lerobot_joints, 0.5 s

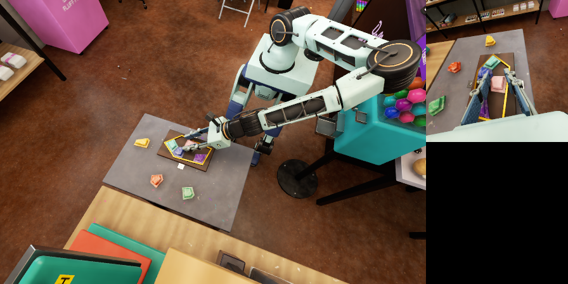R joints -54 70 -60 125 46 5 -134, 479 -191 43, 26 -73 -63, -94 -34 0, 40. Torso joints 397. Base. Camera 757 26 745, -41 -17 -90, -42 91 2
{"j1.pos": -53.9, "j2.pos": 69.5, "j3.pos": -60.4, "j4.pos": 125.4, "j5.pos": 46.0, "j6.pos": 5.1, "j7.pos": -134.2, "grip.pos": 29, "t1.pos": 397.5, "forward.pos": 0.0, "left.pos": 0.0, "turn_left.pos": 0.0}

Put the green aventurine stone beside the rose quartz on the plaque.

{"j1.pos": -54.2, "j2.pos": 68.9, "j3.pos": -61.1, "j4.pos": 125.7, "j5.pos": 45.5, "j6.pos": 5.5, "j7.pos": -134.3, "grip.pos": 29, "t1.pos": 397.5, "forward.pos": -0.2, "left.pos": 0.0, "turn_left.pos": 0.0}
